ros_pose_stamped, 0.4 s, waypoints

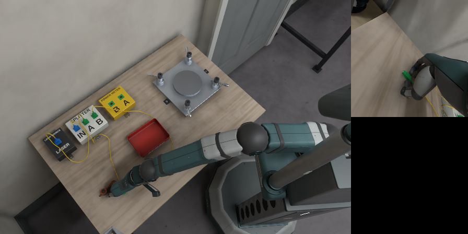R -18 736 -3, 20 8 -98, -37 93 0, 11, tips 17 28 106, 18 66 107, 6 43 74. Base. Camera -265 614 1199, 42 -9 -91, -7 -100 6
pose: {position: {x: -0.0182, y: 0.7362, z: -0.0029}, orientation: {x: -0.188, y: 0.976, z: 0.019, w: 0.106}}
gripper: {position: 0.0113}
thumb: {thumb_x: 0.0173, thumb_y: 0.0282, thumb_z: 0.1064}
index: {index_x: 0.0176, index_y: 0.0658, index_z: 0.1073}
middle: {middle_x: 0.0058, middle_y: 0.0430, middle_z: 0.0739}
base: {forward: 0.0000, left: 0.0000, turn_left: 0.000}

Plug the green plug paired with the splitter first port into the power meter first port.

pose: {position: {x: -0.0188, y: 0.7359, z: -0.0033}, orientation: {x: -0.188, y: 0.976, z: 0.020, w: 0.105}}
gripper: {position: 0.0046}
thumb: {thumb_x: 0.0172, thumb_y: 0.0331, thumb_z: 0.1064}
index: {index_x: 0.0176, index_y: 0.0619, index_z: 0.1083}
middle: {middle_x: 0.0057, middle_y: 0.0432, middle_z: 0.0742}
